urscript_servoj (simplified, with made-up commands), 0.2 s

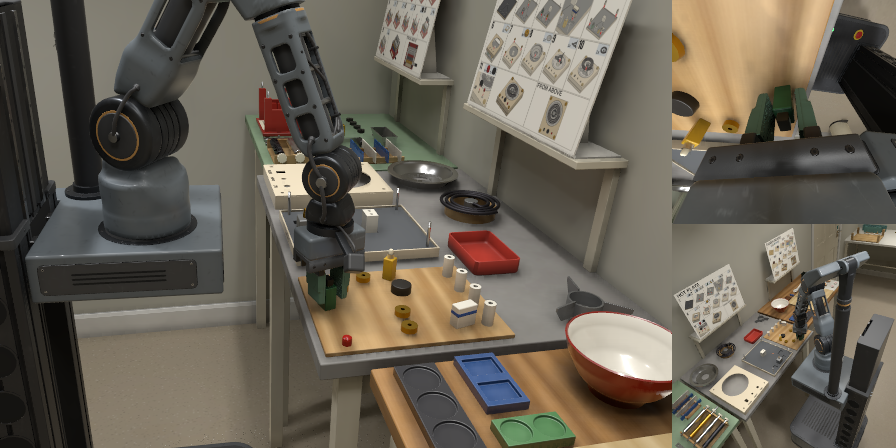R joints 30 24 134 0 23 40, 337 -163 39, 0 0 -100, -94 -34 0, 28. Torso joints 547. Base. Camera 178 -964 501, 19 90 -40, 98 -19 5
servoj([0.5317, 0.4108, 2.3353, -0.0031, 0.3935, 0.6965])
rq_move(179)
set_torso([0.547])
set_base([0.000, 0.000, 0.0000])

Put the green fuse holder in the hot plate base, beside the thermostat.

rq_move(255)
set_base([0.000, 0.000, 0.0006])
